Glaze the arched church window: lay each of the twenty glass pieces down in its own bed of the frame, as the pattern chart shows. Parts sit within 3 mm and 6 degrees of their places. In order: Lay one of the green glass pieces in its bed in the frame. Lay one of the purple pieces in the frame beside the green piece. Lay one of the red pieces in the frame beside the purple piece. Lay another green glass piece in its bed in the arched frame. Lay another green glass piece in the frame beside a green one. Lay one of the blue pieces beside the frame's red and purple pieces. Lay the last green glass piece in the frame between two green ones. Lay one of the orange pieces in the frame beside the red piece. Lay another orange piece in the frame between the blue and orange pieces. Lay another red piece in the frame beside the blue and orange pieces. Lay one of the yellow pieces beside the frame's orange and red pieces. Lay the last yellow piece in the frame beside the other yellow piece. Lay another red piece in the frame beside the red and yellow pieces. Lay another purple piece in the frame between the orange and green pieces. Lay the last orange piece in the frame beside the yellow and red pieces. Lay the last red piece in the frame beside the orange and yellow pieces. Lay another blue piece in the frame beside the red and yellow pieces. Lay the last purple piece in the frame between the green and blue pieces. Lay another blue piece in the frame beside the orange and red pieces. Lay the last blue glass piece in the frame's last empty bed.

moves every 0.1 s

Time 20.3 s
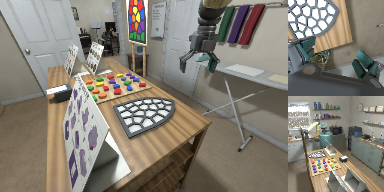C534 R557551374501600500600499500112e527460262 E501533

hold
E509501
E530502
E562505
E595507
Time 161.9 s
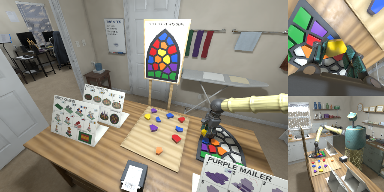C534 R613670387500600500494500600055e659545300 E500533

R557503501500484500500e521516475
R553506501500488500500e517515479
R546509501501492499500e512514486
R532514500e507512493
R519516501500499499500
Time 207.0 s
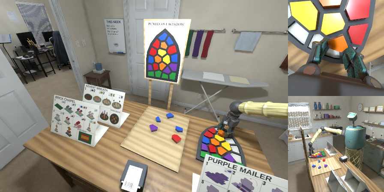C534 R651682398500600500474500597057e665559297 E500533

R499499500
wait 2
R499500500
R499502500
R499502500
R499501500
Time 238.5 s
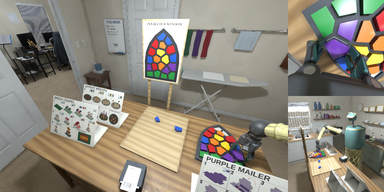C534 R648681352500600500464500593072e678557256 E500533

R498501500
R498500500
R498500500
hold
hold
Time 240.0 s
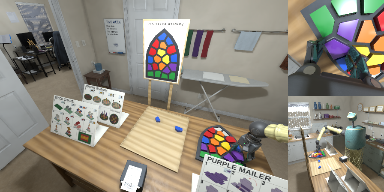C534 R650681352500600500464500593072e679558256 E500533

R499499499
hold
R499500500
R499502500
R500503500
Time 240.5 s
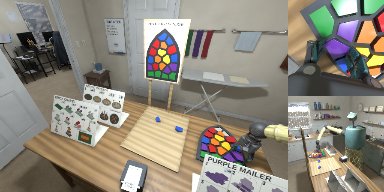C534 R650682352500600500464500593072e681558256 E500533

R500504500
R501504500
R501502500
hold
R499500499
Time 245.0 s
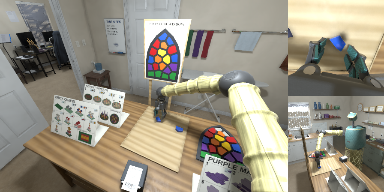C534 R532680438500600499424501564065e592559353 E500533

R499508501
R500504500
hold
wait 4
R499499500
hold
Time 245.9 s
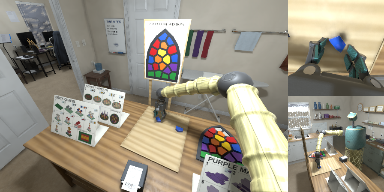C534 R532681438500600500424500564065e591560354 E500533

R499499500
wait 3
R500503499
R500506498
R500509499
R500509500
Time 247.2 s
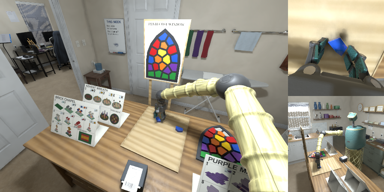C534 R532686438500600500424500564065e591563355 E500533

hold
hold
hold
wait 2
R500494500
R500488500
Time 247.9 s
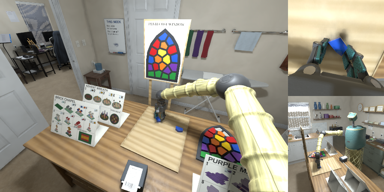C534 R532685438500600500424500564054e591562354 E500533

R501479499
R505473497e512485493
R520472494
R537478489
R550484486
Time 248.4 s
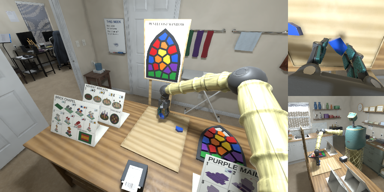C534 R541673435500600500423500564054e600553349 E500533

R557490483e545489477
R558495482499501500500e545494476
R559498482e543496475
R559500482e541499475
R559499483500501500500
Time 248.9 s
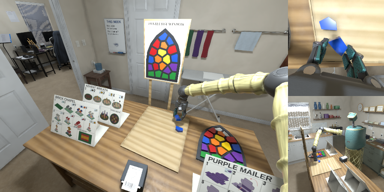C534 R573670426500600500424500565054e624549336 E500533

R559499483
R559500482
R558499483e535503471
R558500483e534505470
R558500482500501500500e531504470
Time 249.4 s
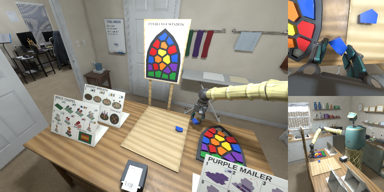C534 R606670417500600500425499566054e644550320 E500533

R558499482e530506470
R558499482e528507470
R559499483499501499500e525508471
R559501483
R557504483
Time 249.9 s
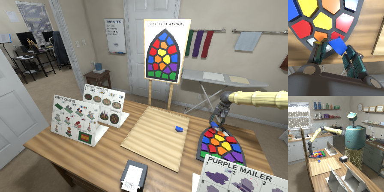C534 R639670408500600500426500567054e659554304 E500533

R552506484
R546509486e515513481
R533513490
R519517494
R508517498
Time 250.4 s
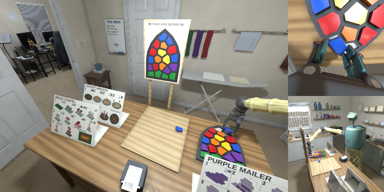C534 R661677402500600500426500567054e665560296 E500533

R501513499
R498507499
R498503499
R498501500
hold
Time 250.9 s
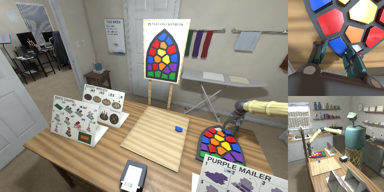C534 R661682402500600500426500567054e664562298 E500533

hold
hold
hold
hold
hold
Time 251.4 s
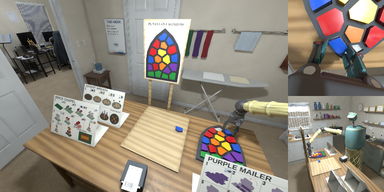C534 R662682402500600500426500567054e665562298 E500533

hold
hold
hold
hold
R498499499
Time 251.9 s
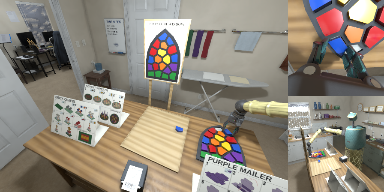C534 R662682402500600500426500567054e665562298 E500533

hold
R499498500
R499498500
hold
R499500500
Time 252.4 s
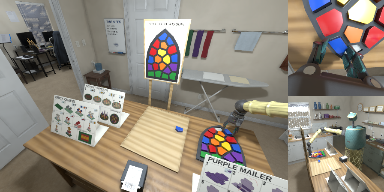C534 R662682401500600500426500567054e665562298 E500533

R499501500
R498501500
R498501500
R499502499
R500504499
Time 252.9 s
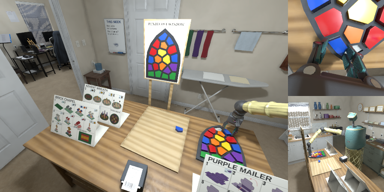C534 R661683402500600500426500567054e665562298 E500533

R500505500
R499505500
R499503500
hold
hold
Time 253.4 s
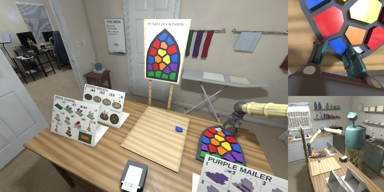C534 R661685402500600500426500567054e665563299 E500533

R499500500501500500510
R499500500501500500507
R499500500500500500500
hold
R499496500
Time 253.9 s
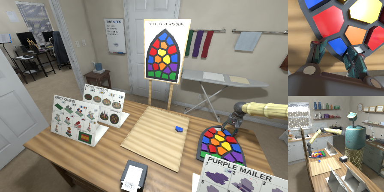C534 R661686402500600500426500567062e664563299 E500533

R499491499
R497484500500501500500
R492478501500504500500
R482478502500512500513e499488497
R470482503500524500500e495487503
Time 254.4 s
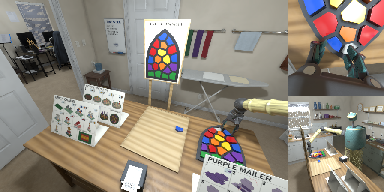C534 R658677402500600500432500573062e665559297 E500533

R464487505500532500500e490484510
R464492505499535500500e487484514
R467495504499535500500e487486514
R470497503500535500500
R471497504500535500500
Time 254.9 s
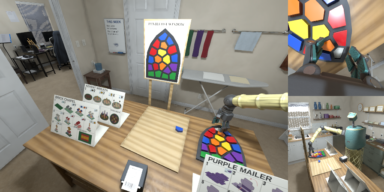C534 R640673404501600500490500600075e658550304 E500533

R472497504500535501500
R472499503500535501500e486489513
R474499503500535500500e485490514
R475499503500535500500
R475499503500534500500
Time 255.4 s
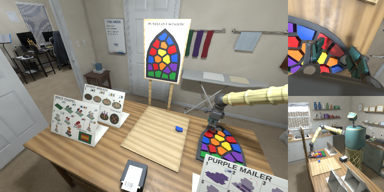C534 R625673406500600500555500584075e649543312 E500533

R474499503499535500500
R474499503500535500500e479487516
R475499503500535500500
R475499503500535501500
R474499504500535500500
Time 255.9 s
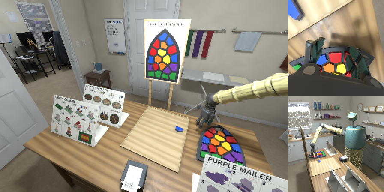C534 R611673408500600500595500531075e636535321 E500533

R473499504500534500500e472487516
R471499504500535500500e472488515
R472500503500535500500
R470500503500535500500
R468501504500535500500
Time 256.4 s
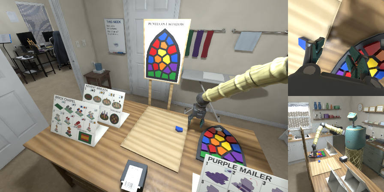C534 R596673410500600500594500465075e618527330 E500533

R465502505500534500500
R462505505500534500500e459494518
R463507505500526500500e464499516
R470510504500512501500e473503513
R479511503500503501500e483506510
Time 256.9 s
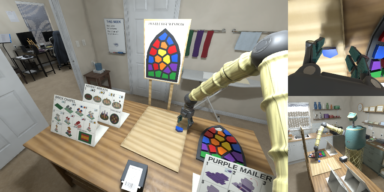C534 R577676413500600500565500424075e598525339 E500533

R490512501e492508508
R496510500500500500500e498508505
R499507500
hold
R500501500
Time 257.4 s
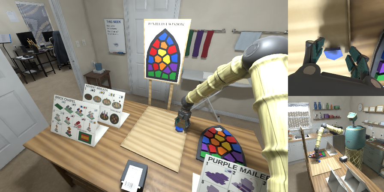C534 R574681413500600500564500423075e595528342 E500533

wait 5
R500500500
hold
hold
hold
R499503500
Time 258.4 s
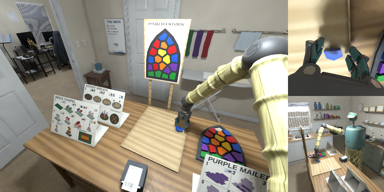C534 R574682413500600500565500424075e595528342 E500533

R499506501
R499508501
R500508501
R500506500
R499504500
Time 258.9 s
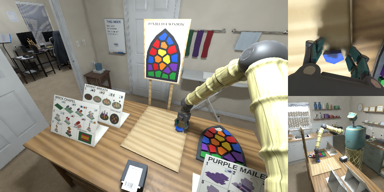C534 R574686414500600500565500424075e594531344 E500533

hold
hold
R500499499500500500479
hold
hold
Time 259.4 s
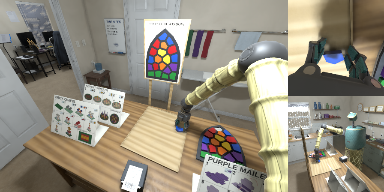C534 R574686414500600500565500424066e594531344 E500533

hold
hold
hold
R500495500
R500489500
R501479500
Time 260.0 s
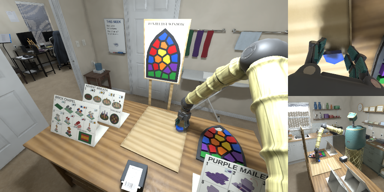C534 R574683413500600500565500424066e594530343 E500533

R505473500500499500500
R520473501500496500500e521487485
R537479501500492500500e534495483
R550486502500488500500e542502482
R557491503500485500500
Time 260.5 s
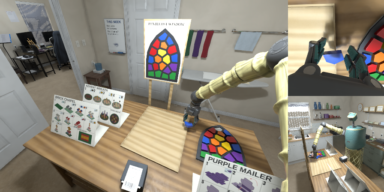C534 R592672415500600500575500434066e608525335 E500533

R558494503500483500500
R558496503500482500500
R558498503500481500500e542520482
R560500503500481500500e540523482
R560503503500483499500e534523484
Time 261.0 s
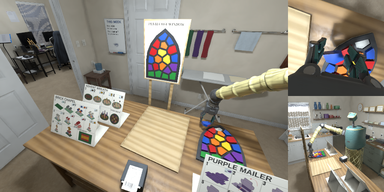C534 R625670417499600500593501464066e631534325 E500533

R557505503500485499500
R552506502500489499500
R545509501501492500500
R532513501
R520516501
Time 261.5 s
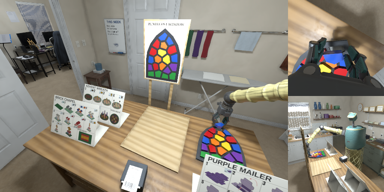C534 R649676418499600500598501480066e643547320 E500533

R508515501e502513503
R500512500500500499500e500509503
R498507500e499506503
R499504500
hold
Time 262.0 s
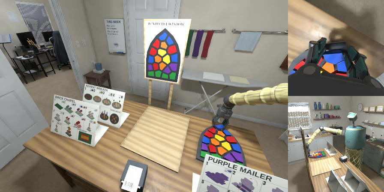C534 R651682418500600500598500480066e643551321 E500533

R500500500
R499499499
hold
hold
hold
R499501499
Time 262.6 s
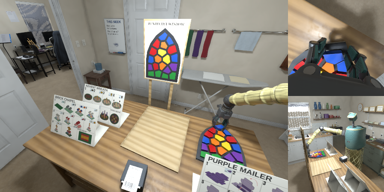C534 R651682418500600500598500479066e643551321 E500533

R499502499
R499502499
R499501500
R499502500
R499504499
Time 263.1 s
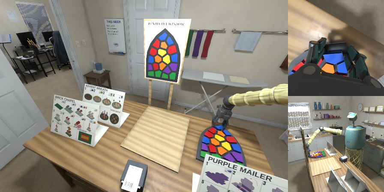C534 R651683418500600500598500479066e643552322 E500533

R499505499
R499505499
hold
hold
hold
hold
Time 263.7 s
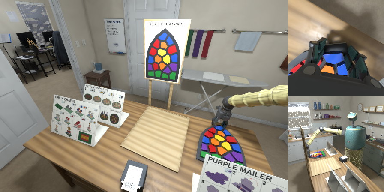C534 R651685418500600500598500480066e643553323 E500533

R499500500500500500510
R499500500500500500507
hold
hold
R500496499
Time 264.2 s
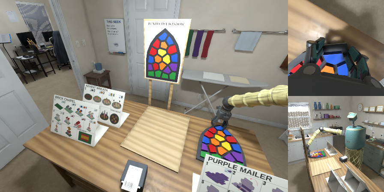C534 R651686418500600500598500480073e643554323 E500533

R500491499
R499483500
R499475500
R499467500500499500539
R498462499e504480488
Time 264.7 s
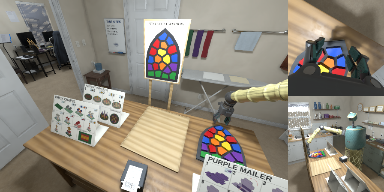C534 R651673418500600500598500480082e643547320 E500533

R498460498e504479487
R498461496e503478487
R494462491e503476484
R490461485e504472479
R486462477
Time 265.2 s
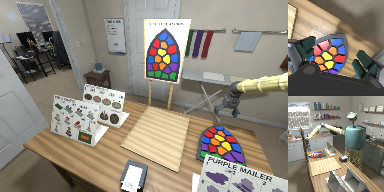C534 R648652413500600501598500480112e646533310 E500533

R483465469
R481471465
R480477463e507475468
R480485464
R482491467
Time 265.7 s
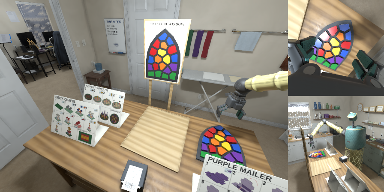C534 R638639394501600501598500480112e649518293 E500533

R485495474
R489498482
R493500490
R497500496
hold
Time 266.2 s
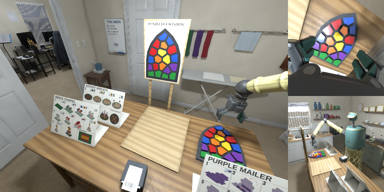C534 R635638387500600500598500480112e649513288 E500533

hold
hold
hold
hold
hold
